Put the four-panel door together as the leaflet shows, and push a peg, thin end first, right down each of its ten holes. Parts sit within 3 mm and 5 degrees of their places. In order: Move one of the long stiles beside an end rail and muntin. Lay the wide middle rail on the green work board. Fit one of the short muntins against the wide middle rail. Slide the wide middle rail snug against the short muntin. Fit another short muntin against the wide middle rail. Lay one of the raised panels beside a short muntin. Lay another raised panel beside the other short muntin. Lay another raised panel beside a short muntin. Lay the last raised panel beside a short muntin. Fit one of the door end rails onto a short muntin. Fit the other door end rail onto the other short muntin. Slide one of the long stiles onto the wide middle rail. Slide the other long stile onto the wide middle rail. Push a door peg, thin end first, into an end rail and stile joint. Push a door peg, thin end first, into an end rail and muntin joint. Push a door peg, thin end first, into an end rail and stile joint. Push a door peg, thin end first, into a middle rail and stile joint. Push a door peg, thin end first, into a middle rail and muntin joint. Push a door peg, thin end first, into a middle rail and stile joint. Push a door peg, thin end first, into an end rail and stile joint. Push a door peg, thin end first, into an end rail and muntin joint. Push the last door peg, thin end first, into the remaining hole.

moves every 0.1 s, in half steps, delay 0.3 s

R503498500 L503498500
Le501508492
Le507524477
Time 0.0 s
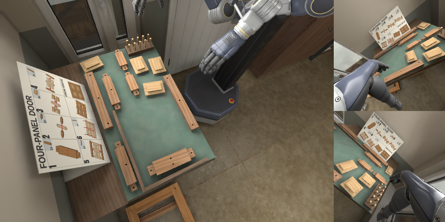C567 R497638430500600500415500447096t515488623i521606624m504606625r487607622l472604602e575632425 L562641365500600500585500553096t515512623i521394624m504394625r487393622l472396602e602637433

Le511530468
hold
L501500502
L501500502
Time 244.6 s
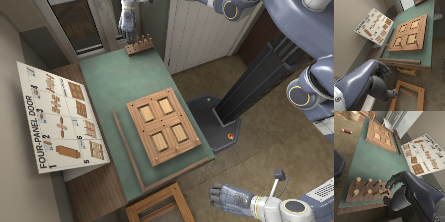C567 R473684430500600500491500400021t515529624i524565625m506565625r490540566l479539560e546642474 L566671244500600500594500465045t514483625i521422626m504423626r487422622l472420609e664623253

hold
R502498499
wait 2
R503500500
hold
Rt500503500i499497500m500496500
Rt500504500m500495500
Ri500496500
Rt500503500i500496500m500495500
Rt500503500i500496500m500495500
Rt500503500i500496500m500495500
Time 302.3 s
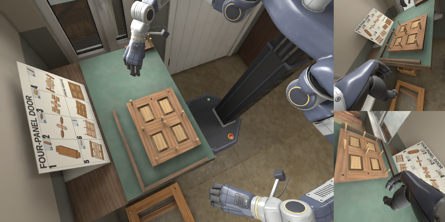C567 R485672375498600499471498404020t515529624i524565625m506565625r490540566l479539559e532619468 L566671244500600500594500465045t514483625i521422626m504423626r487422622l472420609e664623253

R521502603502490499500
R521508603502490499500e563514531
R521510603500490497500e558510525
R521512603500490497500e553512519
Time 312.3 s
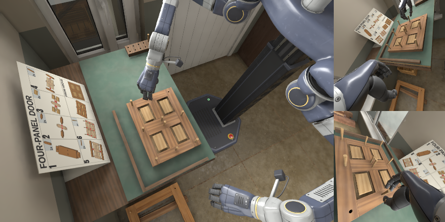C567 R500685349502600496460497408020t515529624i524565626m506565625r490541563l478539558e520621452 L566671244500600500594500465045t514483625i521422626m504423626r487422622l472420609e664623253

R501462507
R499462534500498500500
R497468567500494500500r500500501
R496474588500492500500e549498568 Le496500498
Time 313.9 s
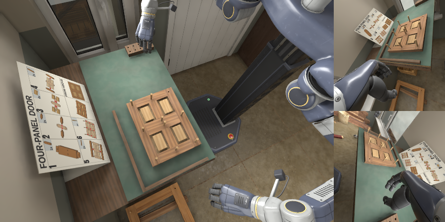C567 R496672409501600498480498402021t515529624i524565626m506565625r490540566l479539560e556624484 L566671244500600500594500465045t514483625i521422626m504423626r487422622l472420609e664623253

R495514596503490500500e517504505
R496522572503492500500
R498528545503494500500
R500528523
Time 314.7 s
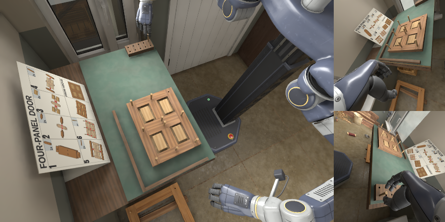C567 R494680440500600500491500400021t515529624i524565626m506565625r490540566l479539560e566630487 L566671244500600500594500465045t514483625i521422626m504423626r487422622l472420609e664623253

R501506502
R501500502
hold
hold
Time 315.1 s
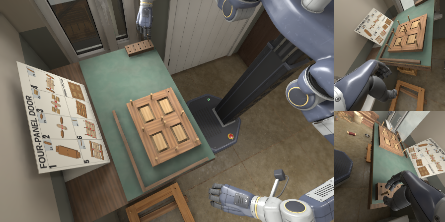C567 R494684440500600500491500400021t515529624i524565626m506565625r490540566l479539560e566632486 L566671244500600500594500465045t514483625i521422626m504423626r487422622l472420609e664623253

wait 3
R503500500
hold
hold
R502498499
hold
Rt500503501i500495500m500496500
Rt500504501i500494500m500495500
Rt500504500i499494500m500495500
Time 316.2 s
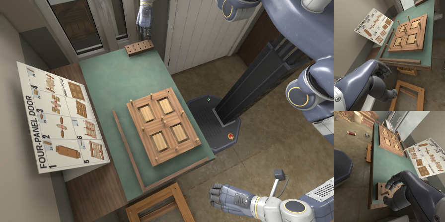C567 R494684439500600500491500400021t515529624i524565626m506565625r490540566l479539560e566633486 L566671244500600500594500465045t514483625i521422626m504423626r487422622l472420609e664623253

Rt500506500i499493500m500495500
Rt500506500i500493500m500495500
Ri500493500m500495500
Rt500506500i500495500m500495500
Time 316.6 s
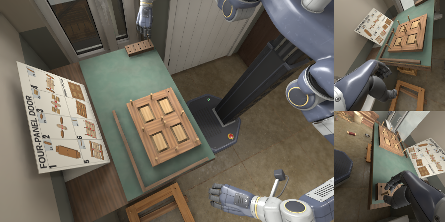C567 R494684439500600500491500400013t515532625i524560626m506560625r490540566l479539560e566632486 L566671244500600500594500465045t514483625i521422626m504423626r487422622l472420609e664623253

Rt500502499m500499499
Rt500506497i499496498m500498498r500500499l500500499
Rr500500497l500500498
R503496500t500507498i500498499m500496499l501500497
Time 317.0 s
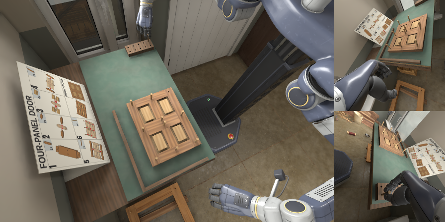C567 R494684439500600500491500400001t515537625i524553626m506555626r490540566l479539560e566632486 L566671244500600500594500465045t514483625i521422626m504423626r487422622l472420609e664623253

R503474500i501501500r500500497e500484503
R503452498e499468506
R513448472500504500500t501507499r500501498l500501498
R522454441500506500500
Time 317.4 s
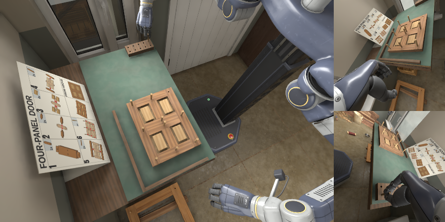C567 R494683439500600500491500400000t514538624i523548625m506555625r490540563l479539557e566632486 L566671244500600500594500465045t514483625i521422626m504423626r487422622l472420609e664623253

R528464419500508500500e498486501
R532476405498510501500e496482501
R534486401498512501500e489480499
R536490400499512498500
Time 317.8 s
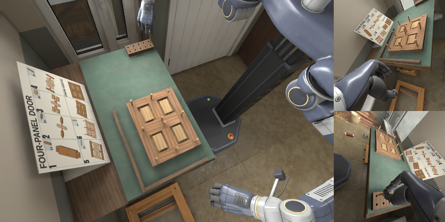C567 R497673431500600501487501401000t515539625i523547625m506555626r490541561l479540555e567627487 L566671244500600500594500465045t514483625i521422626m504423626r487422622l472420609e664623253

R534494399499512498500
R534498399498512501500e459480487
R536498400498512501500e448468480
R536500400498512501500e438468473
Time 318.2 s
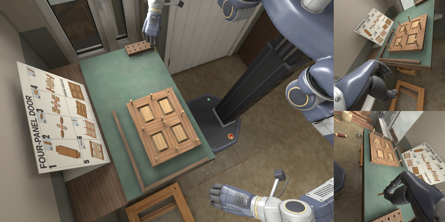C567 R504670408501600501479501402000t515539625i523547625m506556626r490541561l479540555e564623487 L566671244500600500594500465045t514483625i521422626m504423626r487422622l472420609e664623253

R536504400498512501500e426468459
R534508401500512500500t501506498i500501500m500495498e416464446
R534512401499512498500e413474436
R532514405497510500500
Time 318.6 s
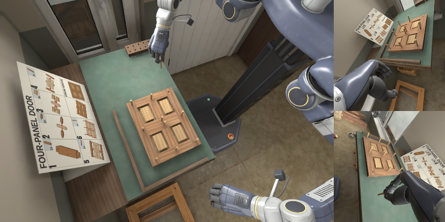C567 R512670385500600500470500405000t515539625i523547625m506556626r490541561l479540555e552617482 L566670244500600500594500465045t514483625i521422626m504423626r487422622l472420609e664623253

R529516424498508501500
R522516447498508501500
R510508474
R503502495
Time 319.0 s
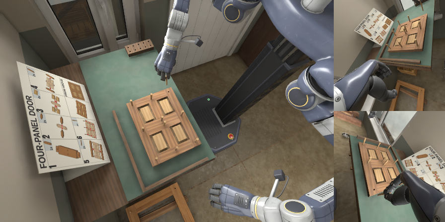C567 R518673366500600500464500407000t515538625i523547624m507556626r490541561l479540555e533611468 L566671244500600500594500465045t514483625i521422626m504423626r487422622l472420609e664623253

hold
Rt503506498i500501500
hold
hold
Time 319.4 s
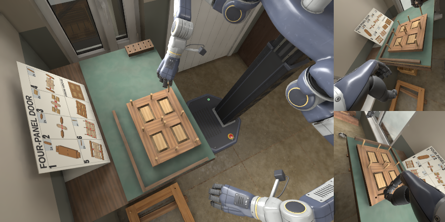C567 R520675358500600500460500408000t515538625i523547624m507556626r490541561l479540555e526613461 L566671244500600500594500465045t514483625i521422626m504423626r487422622l472420609e664623253

Rt500506498
R500500503
Rt501506498
hold
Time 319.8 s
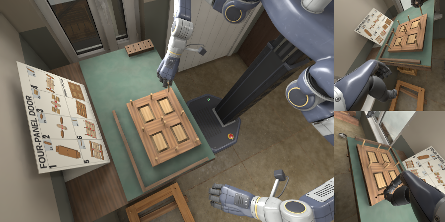C567 R520675358500600500460500408000t515538625i523546624m507555626r490541561l479540555e526613461 L566671244500600500594500465045t514483625i521422626m504423626r487422622l472420609e664623253

hold
Rt501504499m500497498l501499500
hold
Rm500497499
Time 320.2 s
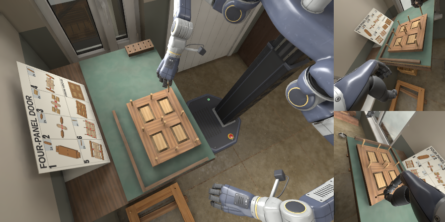C567 R520675358500600500460500408000t514538625i523546624m507555626r490541561l479540555e526613461 L566671244500600500594500465045t514483625i521422626m504423626r487422622l472420609e664623253

hold
Rl501499500
Rm500498499r500500499
hold
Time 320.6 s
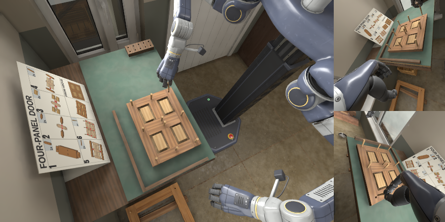C567 R520675358500600500460500408000t514537625i523546624m507556626r490541561l479539555e526613461 L566671244500600500594500465045t514483625i521422626m504423626r487422622l472420609e664623253

Ri500501501
hold
hold
Ri500499500m500498499
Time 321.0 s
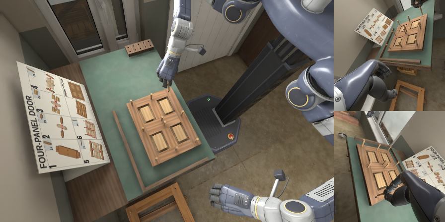C567 R520675358500600500460500408000t514537625i523546624m507556626r490541561l480538555e526613461 L566671244500600500594500465045t514483625i521422626m504423626r487422622l472420609e664623253

hold
R501504504
R501510507501500502500
R501512507i500501500
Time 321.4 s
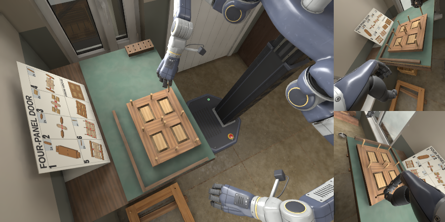C567 R520675358500600500460500408000t514538625i523547625m507557626r490541561l480538555e526613461 L566671244500600500594500465045t514483625i521422626m504423626r487422622l472420609e664623253

R501510504i500501500m500499500
R501506502
Ri500501500
hold
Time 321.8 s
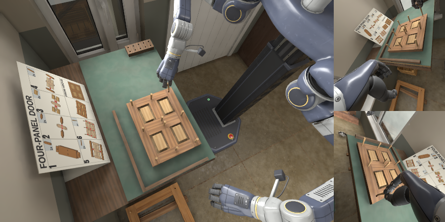C567 R520677359499600500460500408000t514538625i523546624m507557626r490541561l480538555e527614461 L566671244500600500594500465045t514483625i521422626m504423626r487422622l472420609e664623253

hold
hold
R500500503
R495502504
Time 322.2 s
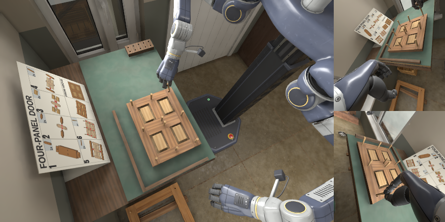C567 R520678359499600500460500408000t514538625i523546624m507557627r490541561l480538555e526614461 L566671244500600500594500465045t514483625i521422626m504423626r487422622l472420609e664623253

R495502504
R497502502
Ri500501500
R500500503m500499499
